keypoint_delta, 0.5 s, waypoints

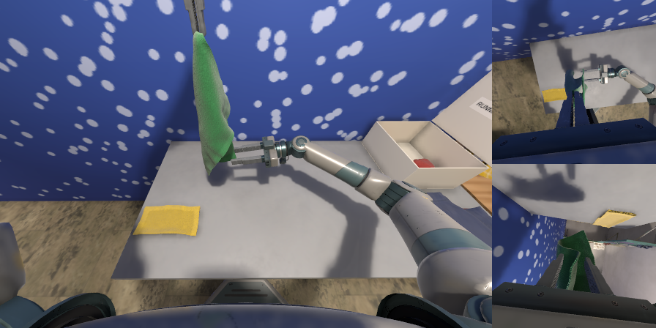R -46 480 462, -98 17 -1, 2 1 -100, 52. L -107 80 476, 0 100 0, 100 0 2, 4. Base. Head 0 49. Camera 691, 0 75 66, 100 0 0

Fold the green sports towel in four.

R495501499500500490499500512 L500500500496500500505500500 B500500500 E500500
